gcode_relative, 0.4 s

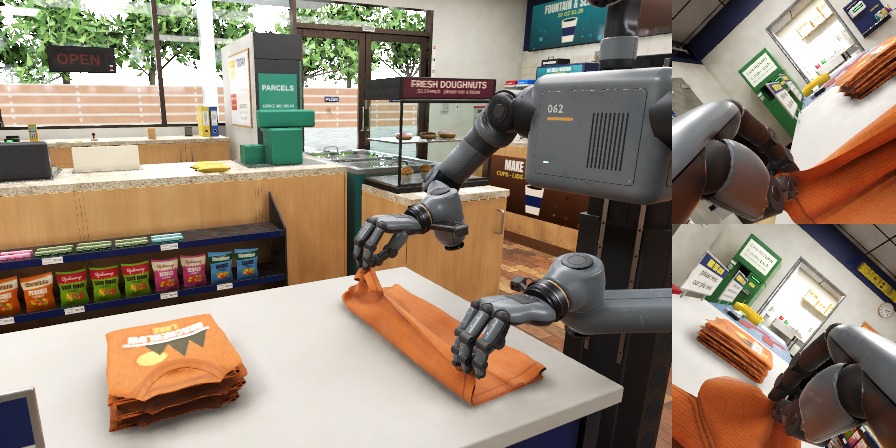R 524 -169 914, 59 -3 -81, 81 -5 59, 0, tips 16 45 121, 24 56 125, 6 57 124, -13 51 121. L 559 136 862, 58 -3 -81, -81 5 -59, 0, tips 17 -44 121, 24 -58 125, 6 -56 124, -13 -51 121. Base. Camera 1032 564 1221, -49 -84 -24, -86 51 0

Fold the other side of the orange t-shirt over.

T1 G91 G1 X39.2 Y-1.7 Z-13.2 A0.1 B0.0 C0.1 S0.0
T2 G91 G1 X21.1 Y-1.8 Z-7.5
